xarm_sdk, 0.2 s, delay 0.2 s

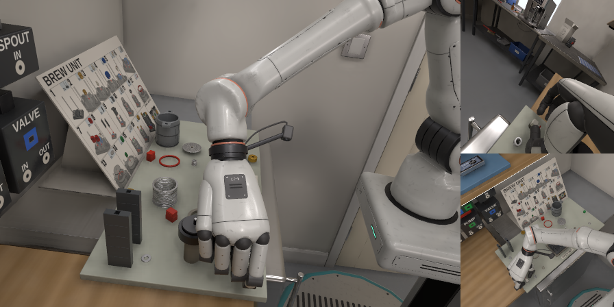R 478 326 888, -9 1 -100, -29 96 4, 13, tips 24 42 154, 24 91 156, 9 62 105, -14 58 94, -30 55 84. Base. Camera 497 716 1342, 7 -86 -51, -98 -15 12
arm.set_servo_cartesian([478.0, 325.5, 887.9, 177.9, -4.8, -163.2])
arm.set_gripper_position(83)
arm.move_thumb(24.3, 42.0, 154.4)
arm.move_index(24.4, 91.3, 156.4)
arm.move_middle(9.2, 61.9, 105.3)
arm.move_ring(-14.4, 57.6, 93.9)
arm.move_little(-30.2, 55.2, 84.4)
base.move(0.0, 0.0, 0.0)

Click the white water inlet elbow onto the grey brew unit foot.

arm.set_servo_cartesian([478.4, 325.6, 873.4, 177.9, -4.6, -163.2])
arm.set_gripper_position(75)
arm.move_thumb(24.3, 42.8, 154.0)
arm.move_index(24.5, 89.1, 155.9)
arm.move_middle(9.2, 62.0, 104.9)
arm.move_ring(-14.6, 57.7, 93.4)
arm.move_little(-29.6, 55.2, 84.4)
base.move(0.0, -0.1, 0.0)
